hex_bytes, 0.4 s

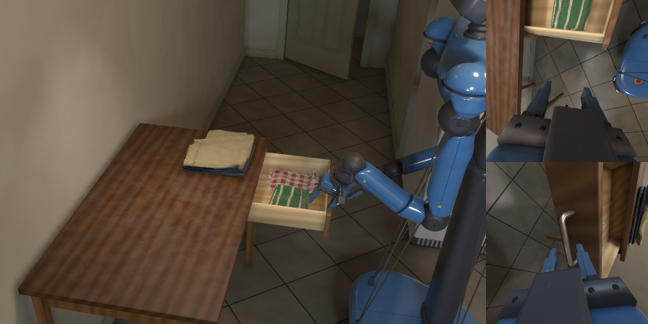R 479 1304 1821, -76 64 13, -63 -77 11, 36. L 307 1125 1505, -35 91 24, 91 39 -15, 60. Base. Camera 2041, 1 54 84, 100 -3 0

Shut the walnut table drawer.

8057FE9988008008009DA8008008008008008005BD800800800
